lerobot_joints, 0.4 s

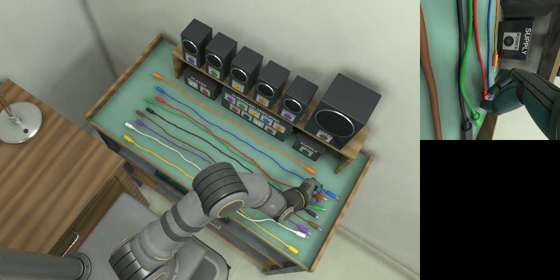R joints 18 47 -16 111 -13 -35 -36, 505 -292 11, 19 -67 -72, 97 23 5, 1, tips 11 30 104, 13 49 106, 6 37 59. Torso joints 588. Base. Camera 111 -148 1062, 32 21 -92, 56 -83 0
{"j1.pos": 18.2, "j2.pos": 46.9, "j3.pos": -16.2, "j4.pos": 110.7, "j5.pos": -12.7, "j6.pos": -35.0, "j7.pos": -36.1, "grip.pos": 1, "thumb_x.pos": 11.5, "thumb_y.pos": 29.6, "thumb_z.pos": 104.3, "index_x.pos": 13.2, "index_y.pos": 49.2, "index_z.pos": 106.0, "middle_x.pos": 5.5, "middle_y.pos": 37.0, "middle_z.pos": 58.8, "t1.pos": 588.4, "forward.pos": 0.0, "left.pos": 0.0, "turn_left.pos": 0.0}

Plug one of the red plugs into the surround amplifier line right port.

{"j1.pos": 20.6, "j2.pos": 41.5, "j3.pos": -14.8, "j4.pos": 115.0, "j5.pos": -21.9, "j6.pos": -35.8, "j7.pos": -34.3, "grip.pos": 0, "thumb_x.pos": 13.6, "thumb_y.pos": 41.6, "thumb_z.pos": 100.2, "index_x.pos": 15.6, "index_y.pos": 35.0, "index_z.pos": 100.9, "middle_x.pos": 5.5, "middle_y.pos": 37.1, "middle_z.pos": 55.1, "t1.pos": 588.4, "forward.pos": 0.0, "left.pos": -0.1, "turn_left.pos": 0.0}
